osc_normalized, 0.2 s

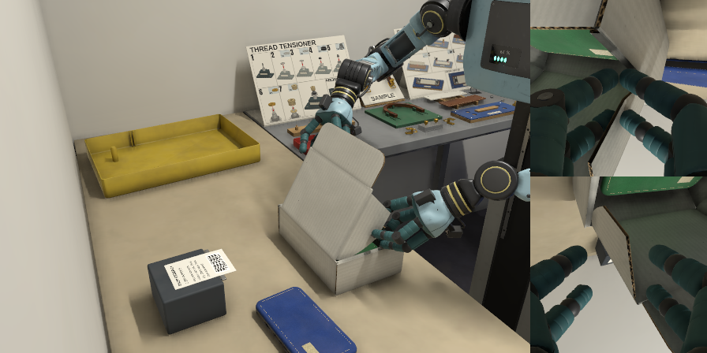R 461 -242 179, 74 29 -61, -12 94 31, 46, tips 18 -32 131, 19 31 131, -19 32 131, -19 -31 131. L 511 0 105, 58 -58 -57, 55 79 -25, 0, tips 19 8 131, 19 -8 131, -19 -7 128, -19 8 128. Base. Camera 1096 487 607, -50 -74 -45, -82 57 -3

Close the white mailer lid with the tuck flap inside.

[0.065, -0.166, 0.088, -0.171, -0.152, -0.028, 0.17, 0.000, 0.000, 0.000, 0.000, 0.000, 0.000, 0.000, 0.000, 0.000, 0.000, 0.000, 0.000, -0.003, 0.000, 0.001, 0.000, 0.000, 0.000, 1.00, 0.000, 0.000, 0.000, 0.000, 0.000, 0.000, 0.000, 0.000, 0.000, 0.000, 0.000, 0.000, 0.000, 0.000, 0.000]
